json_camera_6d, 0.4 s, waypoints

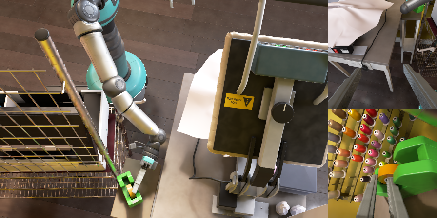R -116 319 1384, -40 90 -17, -16 11 98, 17. L 78 -449 1493, 14 96 25, -99 14 3, 80. Camera 2228, 1 -39 -92
{"right": {"position": [-0.116, 0.319, 1.384], "rotation": [-0.901, -0.422, -0.099, -0.160, 0.113, 0.981], "gripper": 0.017}, "left": {"position": [0.078, -0.449, 1.493], "rotation": [0.004, 0.247, -0.969, -0.990, 0.137, 0.030], "gripper": 0.080}}

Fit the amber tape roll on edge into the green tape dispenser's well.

{"right": {"position": [-0.116, 0.321, 1.388], "rotation": [-0.902, -0.421, -0.099, -0.160, 0.112, 0.981], "gripper": 0.011}, "left": {"position": [0.078, -0.449, 1.494], "rotation": [0.004, 0.247, -0.969, -0.990, 0.136, 0.030], "gripper": 0.080}}
